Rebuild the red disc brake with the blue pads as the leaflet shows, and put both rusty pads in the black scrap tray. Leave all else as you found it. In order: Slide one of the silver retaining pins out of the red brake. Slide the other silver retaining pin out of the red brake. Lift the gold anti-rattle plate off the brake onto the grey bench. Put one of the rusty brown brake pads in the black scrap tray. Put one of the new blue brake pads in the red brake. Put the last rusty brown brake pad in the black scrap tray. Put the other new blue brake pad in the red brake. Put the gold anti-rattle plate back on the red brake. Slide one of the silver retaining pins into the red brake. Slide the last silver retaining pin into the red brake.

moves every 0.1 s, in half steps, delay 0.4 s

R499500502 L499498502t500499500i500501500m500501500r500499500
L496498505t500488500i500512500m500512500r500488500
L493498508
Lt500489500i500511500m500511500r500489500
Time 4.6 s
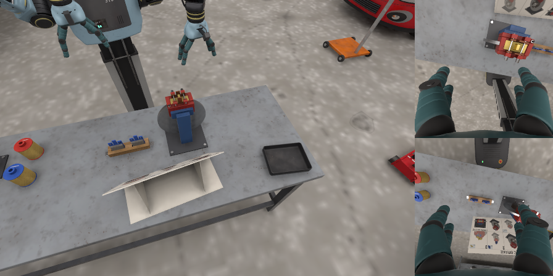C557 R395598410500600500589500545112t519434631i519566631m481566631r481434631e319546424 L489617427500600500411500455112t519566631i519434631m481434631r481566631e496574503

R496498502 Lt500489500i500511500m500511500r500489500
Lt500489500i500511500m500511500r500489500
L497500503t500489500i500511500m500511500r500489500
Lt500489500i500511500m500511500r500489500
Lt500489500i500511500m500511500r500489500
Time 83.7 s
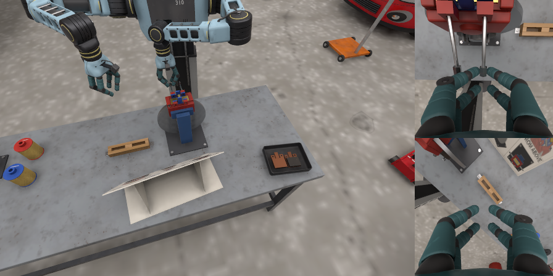C557 R407629391500600498459498409015t518484631i519516631m481515631r481485631e352580445 L455657434504599485404500473009t518511631i519486631m481488631r481513631e527593432

Lr500495500
Lt500497499i500506498m500503498r500497498
Lt500494498i500511497m500508496r500492496
Lt500492496i500514494m500512493r500488493
Lt500492497i500513495m500511494r500489494
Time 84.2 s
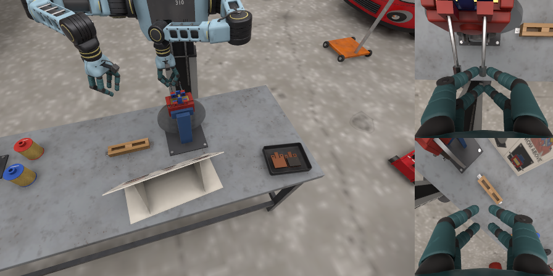C557 R408629391500600498459498409015t518484631i519516631m481515631r481485631e352580445 L455657434504599485404500473010t518511631i519485631m481493631r481508631e527593432

Lt500492497
Lr500489495
Lm500511495
hold
hold
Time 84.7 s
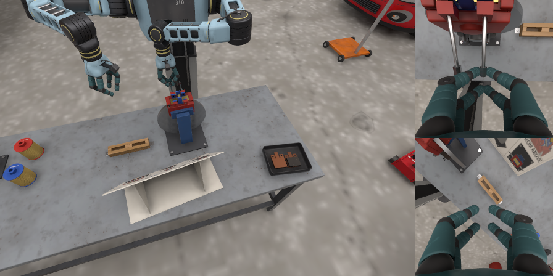C557 R408629391500600498459498409015t518484631i519516631m481515631r481485631e352580445 L455657434504599485404500473006t518510630i519488631m481495630r481506630e527593432

L502492501507502504500
L503484500514502505500
L504480498520502507500
L505480497522500506500
L505484494517500505500
L508490488511500502500
L509494481
L510498477
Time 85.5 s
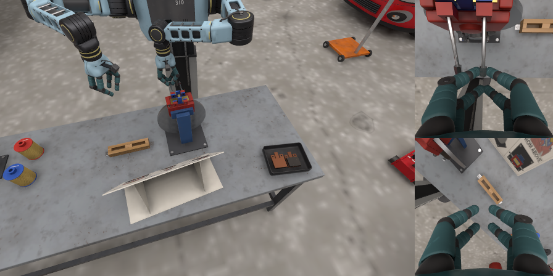C557 R407629391500600498459498409015t518484631i519516631m481515631r481485631e352580445 L455655434502600492404500473006t518510630i519488631m481495630r481506630e530593432

L510498474
L510500474
L510500474
L510500474
L510498474
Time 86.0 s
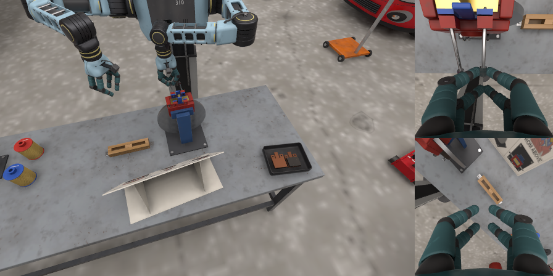C557 R407629391500600498459498409015t518484631i519516631m481515631r481485631e352580445 L456653431500600500404500474006t518510630i519488631m481495630r481506630e532594433

L510498474
L510498477
L510498477
L510498477
L510498477
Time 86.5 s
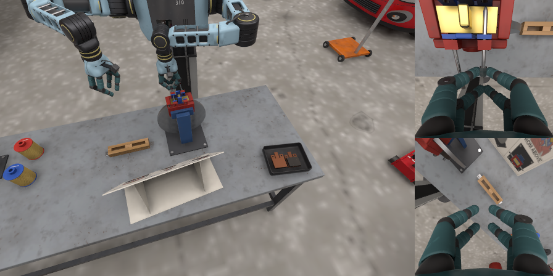C557 R408629391500600498459498409015t518484631i519516631m481515631r481485631e352580445 L458653425500600500404500474006t518510630i519488631m481495630r481506630e533595433

L509498484
hold
hold
hold
hold
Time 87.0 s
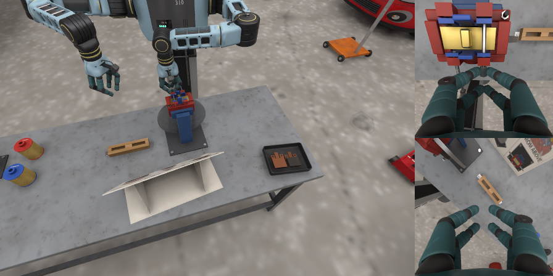C557 R407629391500600498459498409015t518484631i519516631m481515631r481485631e352580445 L459653419500600500404500474006t518510631i519488631m481495630r481506630e534595433

L503500500
hold
hold
hold
L503498503500500500500t501493497i500510496m500509495r500491495
Lt500497499i500504499m500504499r500496499
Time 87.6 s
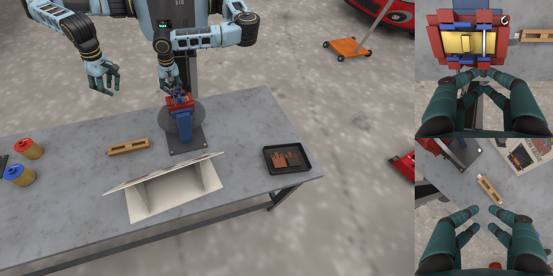C557 R407629391500600498459498409015t518484631i519516631m481515631r481485631e352580445 L459653418500600500404500474006t518511631i519488631m481495630r481506630e534595433

Lt500501500i500499500m500499500r500501500
Lt500503500i500497500m500497500r500503500
Lt500504500i500495500m500495500r500505500
L502500501t500508500i500492500m500489500r500510500
Lt500506500i500495500
Lt500503500i500498500m500492500r500507500
L502498504
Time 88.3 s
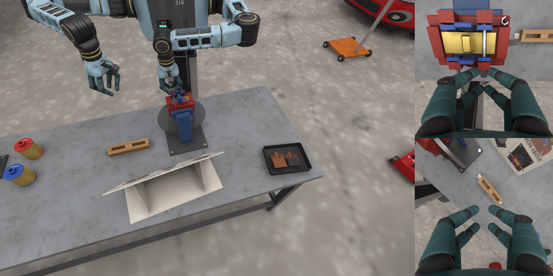C557 R408629391500600498459498409015t518484631i519516631m481515631r481485631e352580445 L459653418500600500404500474011t518513631i519486631m481493631r481508631e534595433

L502484504
L505466507499500502500
L512462532493498499500
L523472565487498497500
L528488592481498494500
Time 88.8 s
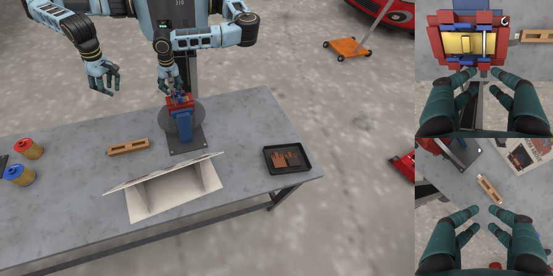C557 R407629391500600498459498409015t518484631i519516631m481515631r481485631e352580445 L459653418500600500404500474022t518519631i519481631m481482631r481518631e534595433

L532500600481498494500
L525518581486498495500
L516538554491500498500
L509546526497500497500
L505542512
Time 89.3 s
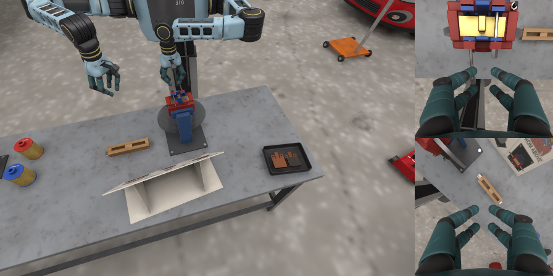C557 R408629391500600498459498409015t518484631i519516631m481515631r481485631e352580445 L463648428502600492404500473022t518519631i519481631m481481631r481519631e538591434

L503528505
hold
hold
hold
hold
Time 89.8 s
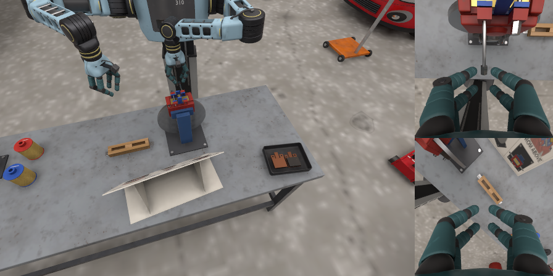C557 R408629391500600498459498409015t518484631i519516631m481515631r481485631e352580445 L465655437504599487404500472022t518519631i519481631m481481631r481519631e538592434

L502500501
hold
hold
L500500503
hold
hold
L502500501
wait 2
L500498503499498502500t500499500i500502500m500501500r500499500
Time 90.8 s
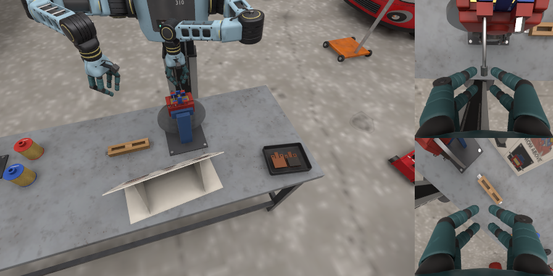C557 R408629391500600498459498409015t518484631i519516631m481515631r481485631e352580445 L465657437504599487404500472022t518519631i519481631m481481631r481519631e538593434

Lt500495498i500507498m500506498r500494498
Lt500495500i500505500m500504500r500496500
Lm500503501r500497501
Lt500497501i500503501m500502501r500498501
Lt500496501i500504501m500504501r500497501
Lt501495500i500504500m500505500r500495500
Lt501499500i500500499m500505500r500495500
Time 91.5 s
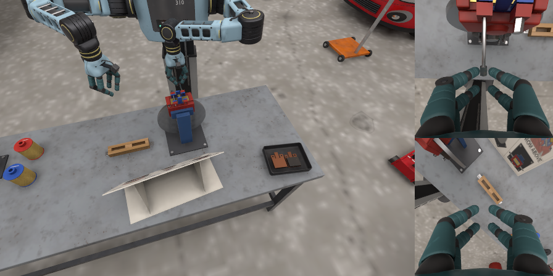C557 R408629391500600498459498409015t518484631i519516631m481515631r481485631e352580445 L465657437504599486404500471013t518515630i519486630m481485630r481515630e538593434

Li500500499m500505500r500495500
Lm500505500r500495500
Lm500505500r500495500
Lt500496498i500504498m500503498r500497498
Lt500493497i500509497m500507496r500493496
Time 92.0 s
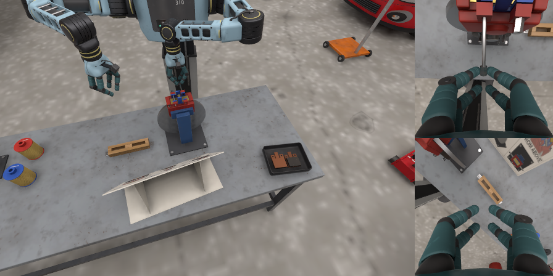C557 R408629391500600498459498409015t518484631i519516631m481515631r481485631e352580445 L465656437504599486404500471008t519512632i519487632m481490631r481511631e538593434

Lt500490496i500514494m500512493r500489493
Li500513495m500511494
Lr500490495
Lt500492497
hold
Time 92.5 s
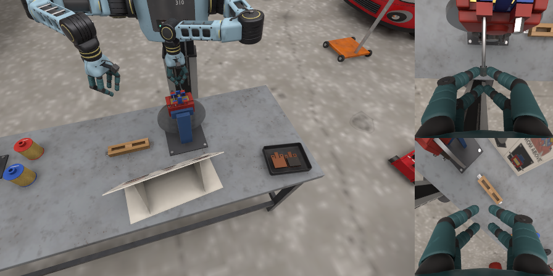C557 R408629391500600498459498409015t518484631i519516631m481515631r481485631e352580445 L465657437504599486404500471007t519511631i519487631m481494630r481506630e538593434

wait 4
L502498504
hold
hold
L503494503507500501500
L504488501513502503500
L506482500519502506500
L507482498519502506500
L508484494514502505500
L509490487510502504500
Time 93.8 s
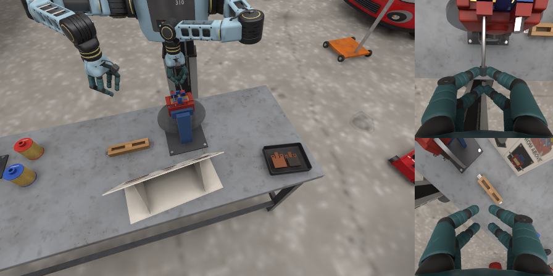C557 R408629391500600498459498409015t518484631i519516631m481515631r481485631e352580445 L465656437503599487404500472006t519510631i519488631m481495630r481506630e538593434

L510494480
L510498477
L510500474
L510500474498500499500
L510500474
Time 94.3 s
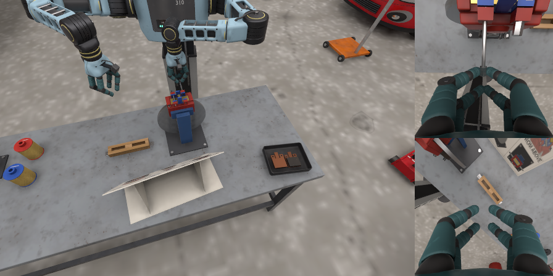C557 R408629391500600498459498409015t518484631i519516631m481515631r481485631e352580445 L466653436500600498404500473006t519510631i519488631m481495630r481506630e542594435

L510498474
L508498475
L508498475
L510500477
L511500475
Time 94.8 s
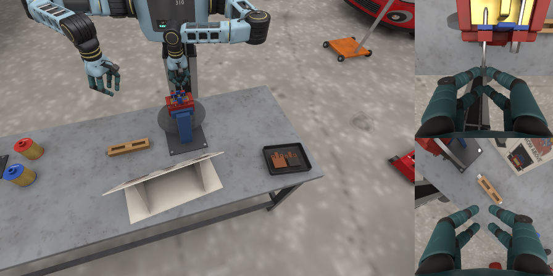C557 R408629391500600498459498409015t518484631i519516631m481515631r481485631e352580445 L468653430500600500404500473006t519510631i519488631m481495630r481506630e544594436

L511500475
L510498477
hold
hold
hold
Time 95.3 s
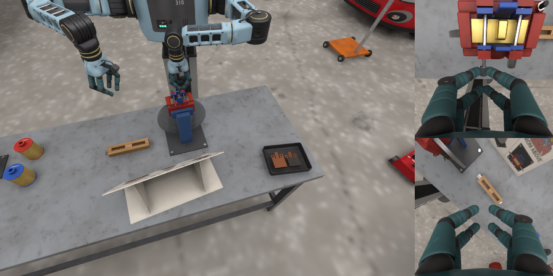C557 R407629391500600498459498409015t518484631i519516631m481515631r481485631e352580445 L469653425500600500404500473006t519510631i519488631m481495630r481506630e545595436

hold
Lt500496499i500506498m500505498r500495498
Lt500500499i500500499m500501500r500501500
Lt500502500i500498500m500498500r500502500
Lt500504500i500496500m500496500r500504500
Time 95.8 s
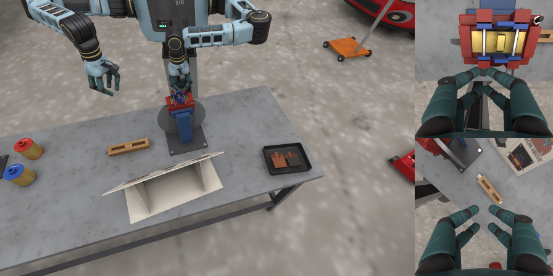C557 R407629391500600498459498409015t518484631i519516631m481515631r481485631e352580445 L470653422500600500404500474006t519510631i519488631m481495630r481506630e545595436

Lt500507500i500492500m500489500r500509500
Lt500507500i500494501r500509501
Lt500504500i500497501m500492501r500508501
hold
L502488501m500497500
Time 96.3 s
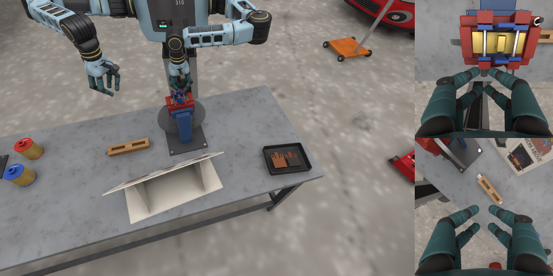C557 R408629391500600498459498409015t518484631i519516631m481515631r481485631e352580445 L470653421500600500404500473013t519514631i519485631m481492630r481509630e545595436

L502468501m500498500
L504440501t500511500i500489500m500487500r500512500
L507412501t500514500i500486499m500485500r500515500
L521396497
L543392493
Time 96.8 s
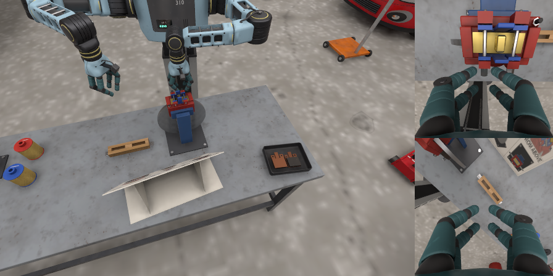C557 R408629391500600498459498409015t518484631i519516631m481515631r481485631e352580445 L470652421500600500404500473022t519519631i519481632m481482631r481518631e545594436

L563402489
L574418485i500499500
L570438487
L556456491
L537472495501500498500
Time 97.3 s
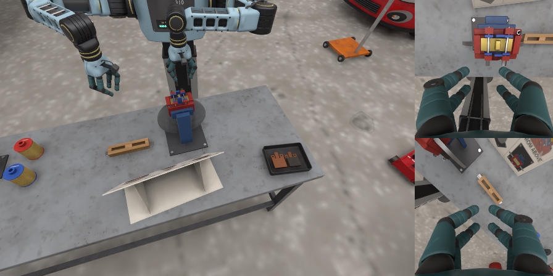C557 R407629391500600498459498409015t518484631i519516631m481515631r481485631e352580445 L474633420500600499404500473049t519533631i519468631m481467631r481532631e547587438

L518484497
hold
hold
hold
hold
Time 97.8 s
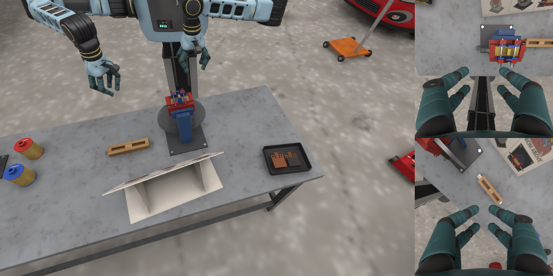C557 R408629391500600498459498409015t518484631i519516631m481515631r481485631e352580445 L486622418499600500404499473050t519533631i519467631m481467631r481533631e556583444

hold
hold
hold
hold
hold
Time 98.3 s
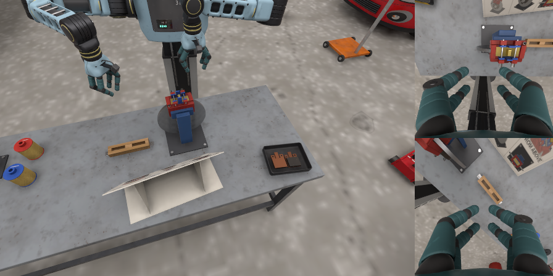C557 R408629391500600498459498409015t518484631i519516631m481515631r481485631e352580445 L486621417500600500404500473050t519533631i519467631m481467631r481533631e556583444

hold
hold
hold
hold
hold
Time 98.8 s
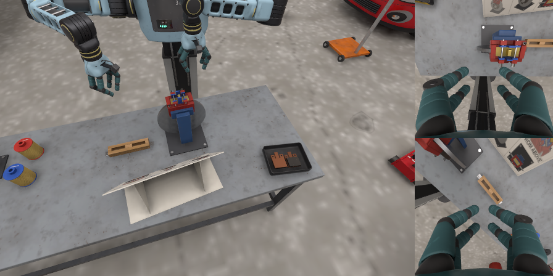C557 R408629391500600498459498409015t518484631i519516631m481515631r481485631e352580445 L486621417500600500404500473050t519533631i519467631m481467631r481533631e556583444

done
